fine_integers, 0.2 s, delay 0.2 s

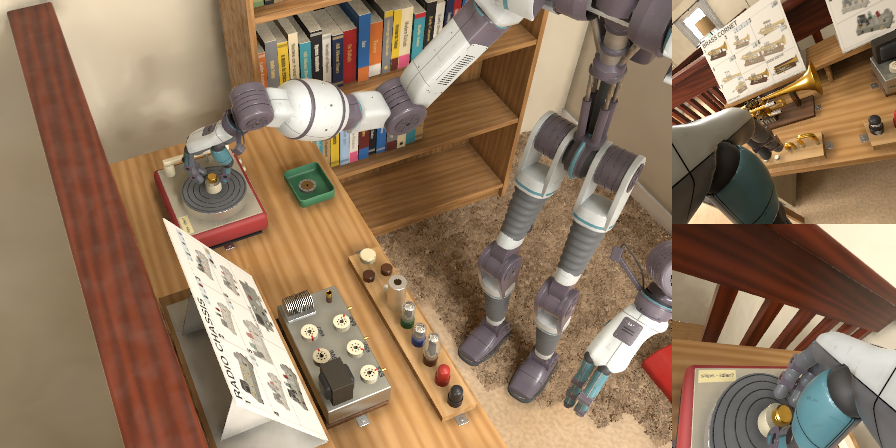R 644 -608 142, -2 -2 -100, 49 -87 1, 35, tips 21 30 153, 34 85 154, 9 86 154. L 555 356 213, 0 0 -100, -100 0 0, 119, tips 21 14 152, 30 -130 154, 6 -130 154. Base. Camera 1369 478 1404, -48 -45 -75, -68 73 0
64414,-60798,14178,30260,7968,-345,3474,2127,3021,15281,3416,8473,15428,929,8595,15418,55547,35583,21304,-22194,22193,-16,11900,2137,1351,15194,2993,-12960,15360,580,-13010,15449,0,0,0

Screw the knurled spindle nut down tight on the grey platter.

64423,-60789,14121,23982,20253,-48,3393,2150,3032,15284,3417,8487,15426,933,8538,15417,55589,35597,21235,-22196,22188,10,11900,2134,1347,15195,2996,-12954,15362,580,-13005,15450,1,4,-3
